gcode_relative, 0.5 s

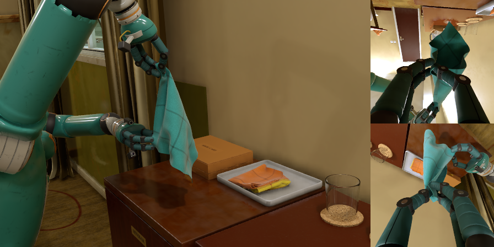R 448 -117 383, 48 11 -87, -51 84 -17, 0, tips 0 -4 146, 12 5 147, -12 3 147. L 431 -62 180, 10 -99 -5, 99 10 3, 0, tips 0 8 146, 12 -4 147, -12 -4 148. Base. Camera -33 -1063 520, 48 84 -26, 86 -51 -7

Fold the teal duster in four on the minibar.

T2 G91 G1 X-2.8 Y23.1 Z11.5 A2.7 B0.3 C-1.4 S0.1
